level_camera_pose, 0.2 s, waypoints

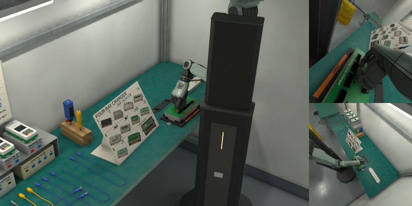R 165 1375 2144, -1 100 -1, -57 -2 -82, 1, tips 22 40 128, 25 67 130, 8 54 76, -14 52 68. Base. Camera 1428, 0 53 85, 100 0 0
R541844786499600499443498418001t500500500i500500500m500500500r500500500 B500500500

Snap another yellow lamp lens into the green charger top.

R541844786499600499443498418009t500493501i499509500m500500507r500498506
